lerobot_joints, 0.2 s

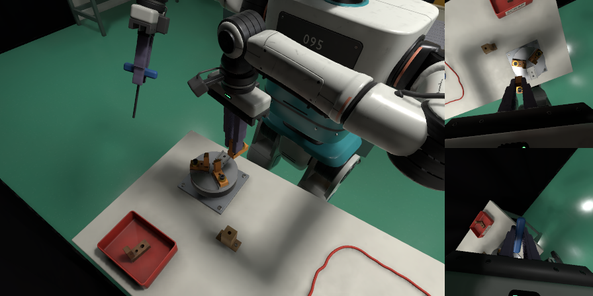R joints 112 77 -86 129 -88 87 -80, 427 -298 247, 45 7 -89, -65 -66 -38, 17. L joints 103 12 -86 101 -76 94 88, 367 -12 186, 0 1 -100, -4 -100 -1, 15. Torso joints 385. Base. Camera 668 251 634, -46 -46 -76, -72 69 2
{"right_j1.pos": 112.1, "right_j2.pos": 77.2, "right_j3.pos": -85.8, "right_j4.pos": 128.6, "right_j5.pos": -88.2, "right_j6.pos": 87.2, "right_j7.pos": -79.8, "right_grip.pos": 13, "left_j1.pos": 102.9, "left_j2.pos": 11.9, "left_j3.pos": -86.2, "left_j4.pos": 101.1, "left_j5.pos": -76.1, "left_j6.pos": 94.1, "left_j7.pos": 87.6, "left_grip.pos": 12, "t1.pos": 385.5, "forward.pos": 0.0, "left.pos": 0.0, "turn_left.pos": 0.0}

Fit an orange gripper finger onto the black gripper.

{"right_j1.pos": 112.1, "right_j2.pos": 77.1, "right_j3.pos": -85.8, "right_j4.pos": 128.5, "right_j5.pos": -88.1, "right_j6.pos": 87.2, "right_j7.pos": -79.8, "right_grip.pos": 0, "left_j1.pos": 102.3, "left_j2.pos": 6.4, "left_j3.pos": -88.1, "left_j4.pos": 96.8, "left_j5.pos": -77.4, "left_j6.pos": 91.7, "left_j7.pos": 97.8, "left_grip.pos": 0, "t1.pos": 385.5, "forward.pos": 0.0, "left.pos": 0.0, "turn_left.pos": 0.0}
